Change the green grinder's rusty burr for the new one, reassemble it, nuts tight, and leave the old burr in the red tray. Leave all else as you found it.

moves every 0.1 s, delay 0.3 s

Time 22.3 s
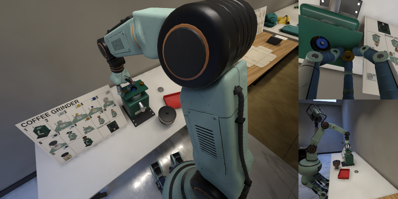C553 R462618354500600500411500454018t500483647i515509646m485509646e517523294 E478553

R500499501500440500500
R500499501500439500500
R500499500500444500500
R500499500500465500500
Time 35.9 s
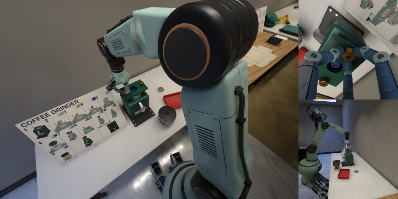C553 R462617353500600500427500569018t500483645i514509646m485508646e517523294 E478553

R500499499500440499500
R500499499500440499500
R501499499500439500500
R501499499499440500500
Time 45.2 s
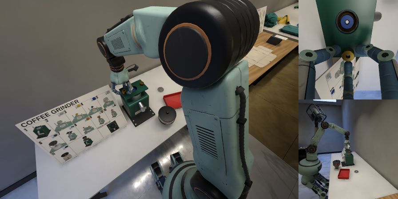C553 R462617353500600500496500400034t500475646i522513646m479512646e517523294 E478553

R500500500501556501500
R500500500500557501500
R500500500500556500500
R500500500500556500500
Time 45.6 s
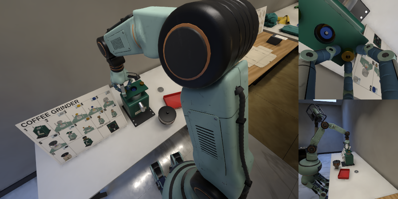C553 R462617353500600500423500437034t500475647i522513647m478513647e517523294 E478553

R500500500500557500500
R500500500500557501500
R500500500500557501500
R500500500500555500500
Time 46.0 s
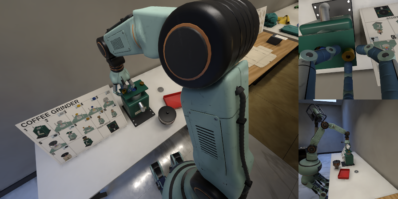C553 R462617353500600500401500516034t500475647i522513647m478513647e517523294 E478553

R500500500500555500500
R500500500500556500500
R500500500501556500500
R500500500501556500500
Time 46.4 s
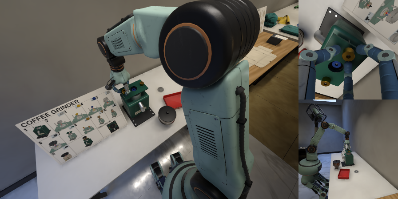C553 R462617353500600500446500584034t500475647i522513647m478513647e517523294 E478553

R500500500500557501500
R500500500500557501500
R500500500500556500500
R500500500500556500500
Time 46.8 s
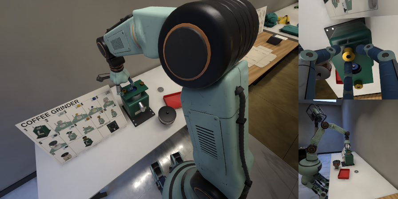C553 R462617353500600500527500596034t500475647i522513647m478513647e517523294 E478553

R500500500501556500500
R500500500501556500500
R500500499500553500500
R500500500500533500500
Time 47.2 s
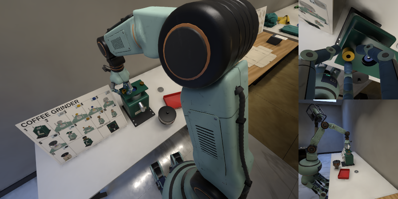C553 R462617353500600500590500543034t500475647i522513647m478513647e517523294 E478553

R500500500500512500500
hold
hold
R500500500500499500500t500505500i496497500m505497500
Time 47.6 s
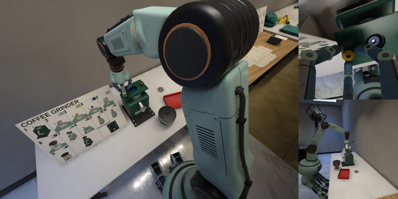C553 R462617353500600500597500475034t500475647i522513647m478513647e517523294 E478553

R500500500500497500500
R500500500500496500500t500505500
R499500501500492500500t500505500i496498500m505497500
R499500501500474500500t500505500i496498500m505497500
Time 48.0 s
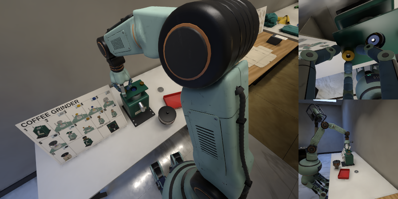C553 R462617353500600500597500474033t500476647i521512647m479512647e517523294 E478553

R500500500500454500500t500500499i496498500m505497500
R501500500500445500500t500502499i498499499m503499499
R500500500500444500500t500507496i491494495m511496494
R500501500500443500500t500514494i484490490m518492489
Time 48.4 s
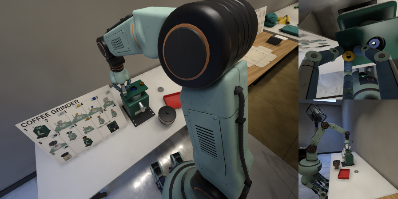C553 R461617354500600500600500494022t500481647i517510647m483509647e517523294 E478553

R500500500500444500500t500517492i480488487m522490486
R500500501500444499500t500515493
R499500501500444499500
R499499501499444500500m522492488
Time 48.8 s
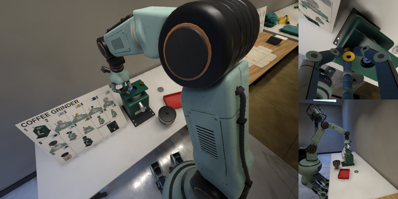C553 R462617353500600500572500569019t500483646i516510646m484507647e517523294 E478553

R499499501499444500500i482487489
R499499500500444500500
R499499500500443500500
R499499500500443500500
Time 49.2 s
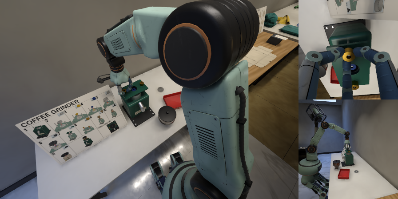C553 R462617353500600500496500600018t500484646i515510646m484506646e517523294 E478553

R499499500500443500500
R499499500500444500500
R499499499500444499500
R499499499500443499500
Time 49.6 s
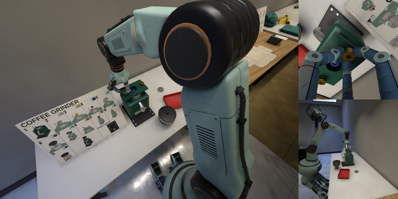C553 R462617353500600500423500564018t500484646i515510646m484506646e517523294 E478553

R499499499500443500500m522493488
R499499499499443500500
R500500499499444499500
R500500499500444499500
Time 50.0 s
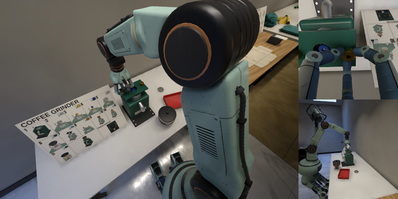C553 R462617354500600500401500485018t500484646i515510646m485506646e517523294 E478553

R500500499500444500500
R500500499500444500500
R500500499500444500500
R500499499500443500500
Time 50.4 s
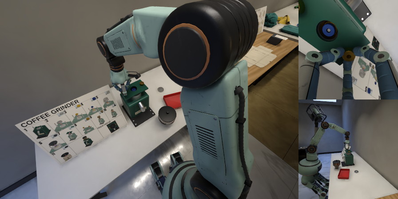C553 R462617354500600500446500416018t500484646i516509646m485507646e517523294 E478553

R501499499499448499500
R501499500500467499500
R501499500500488500500t500516492i480489488
R501497500
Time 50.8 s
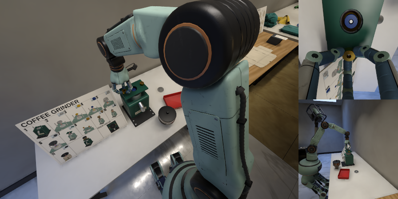C553 R461616354500600500527500404018t500484646i516509646m485507646e518523294 E478553

hold
Rt500514493i481490489m519494490
Rt500515492i480489488m521492488
Rm521492489
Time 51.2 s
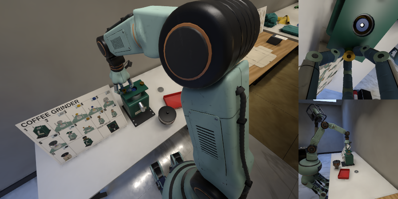C553 R461616354500600500554500416018t500484646i516509646m485507646e518523294 E478553

hold
R500497500500501500500
R500488499500507500500
R500480496500515500500t500512494i483490491m518494491
